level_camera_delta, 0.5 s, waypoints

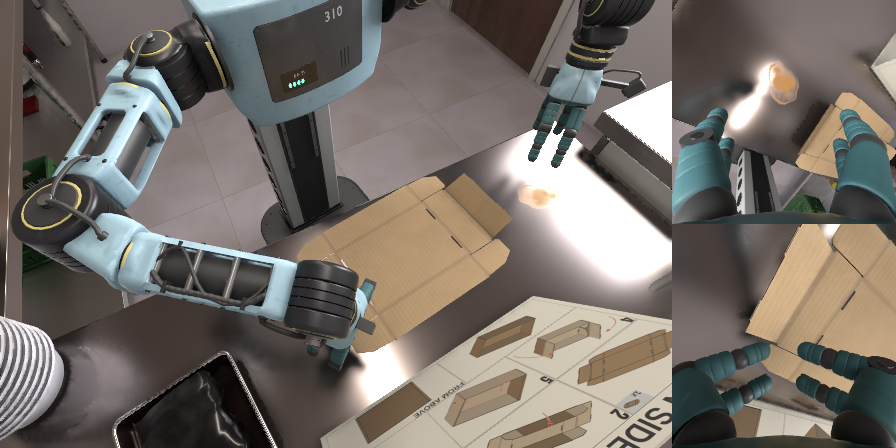R -26 563 152, 6 98 17, 43 -18 88, 23, tips 19 -19 109, 19 19 109, -19 19 109, -19 -19 109. L 350 506 457, -11 95 -30, -42 -32 -85, 112, tips 19 66 131, 19 -67 131, -19 -66 131, -19 66 131. Base. Camera 617, -6 86 50, 100 7 0

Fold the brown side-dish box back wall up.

R500500500t500501500i500500500m500500500r500501500 L387508423470500552500i500501500m500501500r500499500 B500500500
